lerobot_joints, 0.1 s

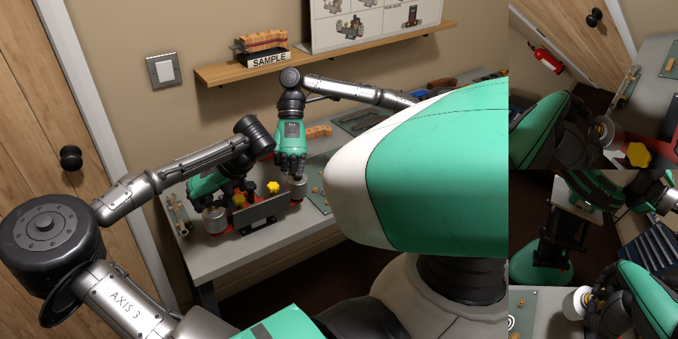R joints 105 30 -88 75 131 -103 -97, 473 -85 133, 1 1 -100, -86 52 0, 2, tips 18 34 107, 19 57 108, 7 45 63, -10 43 56, -22 42 50. L joints 120 35 -100 113 78 -110 129, 472 136 133, 1 0 -100, -54 -84 -1, 1, tips 17 -35 106, 18 -58 108, 7 -44 64, -10 -42 58, -22 -41 52. Torso joints 220. Base. Camera -24 262 627, 71 -34 -62, -46 -88 -5
{"right_j1.pos": 105.3, "right_j2.pos": 29.6, "right_j3.pos": -87.8, "right_j4.pos": 74.8, "right_j5.pos": 131.2, "right_j6.pos": -102.9, "right_j7.pos": -97.0, "right_grip.pos": 2, "right_thumb_x.pos": 17.6, "right_thumb_y.pos": 34.5, "right_thumb_z.pos": 107.0, "right_index_x.pos": 18.6, "right_index_y.pos": 57.5, "right_index_z.pos": 108.3, "right_middle_x.pos": 6.5, "right_middle_y.pos": 44.7, "right_middle_z.pos": 62.8, "right_ring_x.pos": -10.3, "right_ring_y.pos": 43.4, "right_ring_z.pos": 55.6, "right_little_x.pos": -22.4, "right_little_y.pos": 42.2, "right_little_z.pos": 50.4, "left_j1.pos": 119.8, "left_j2.pos": 35.4, "left_j3.pos": -99.9, "left_j4.pos": 113.4, "left_j5.pos": 78.1, "left_j6.pos": -110.4, "left_j7.pos": 128.8, "left_grip.pos": 1, "left_thumb_x.pos": 17.4, "left_thumb_y.pos": -34.9, "left_thumb_z.pos": 106.3, "left_index_x.pos": 18.4, "left_index_y.pos": -57.9, "left_index_z.pos": 107.9, "left_middle_x.pos": 6.7, "left_middle_y.pos": -44.5, "left_middle_z.pos": 64.3, "left_ring_x.pos": -9.9, "left_ring_y.pos": -42.1, "left_ring_z.pos": 57.8, "left_little_x.pos": -21.9, "left_little_y.pos": -41.4, "left_little_z.pos": 52.3, "t1.pos": 220.5, "forward.pos": 0.0, "left.pos": 0.0, "turn_left.pos": 0.0}

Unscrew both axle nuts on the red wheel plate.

{"right_j1.pos": 106.6, "right_j2.pos": 22.9, "right_j3.pos": -90.2, "right_j4.pos": 69.6, "right_j5.pos": 128.9, "right_j6.pos": -112.9, "right_j7.pos": -114.2, "right_grip.pos": 0, "right_thumb_x.pos": 19.6, "right_thumb_y.pos": 49.4, "right_thumb_z.pos": 98.0, "right_index_x.pos": 21.6, "right_index_y.pos": 42.5, "right_index_z.pos": 99.3, "right_middle_x.pos": 6.5, "right_middle_y.pos": 44.7, "right_middle_z.pos": 63.6, "right_ring_x.pos": -10.4, "right_ring_y.pos": 43.6, "right_ring_z.pos": 55.3, "right_little_x.pos": -22.1, "right_little_y.pos": 42.2, "right_little_z.pos": 50.3, "left_j1.pos": 126.5, "left_j2.pos": 27.3, "left_j3.pos": -108.8, "left_j4.pos": 103.7, "left_j5.pos": 92.8, "left_j6.pos": -110.8, "left_j7.pos": 145.7, "left_grip.pos": 0, "left_thumb_x.pos": 19.4, "left_thumb_y.pos": -47.9, "left_thumb_z.pos": 99.3, "left_index_x.pos": 21.4, "left_index_y.pos": -44.9, "left_index_z.pos": 101.0, "left_middle_x.pos": 6.7, "left_middle_y.pos": -44.5, "left_middle_z.pos": 64.0, "left_ring_x.pos": -9.9, "left_ring_y.pos": -43.0, "left_ring_z.pos": 56.8, "left_little_x.pos": -21.7, "left_little_y.pos": -41.9, "left_little_z.pos": 51.3, "t1.pos": 220.2, "forward.pos": 0.1, "left.pos": -0.1, "turn_left.pos": 0.0}
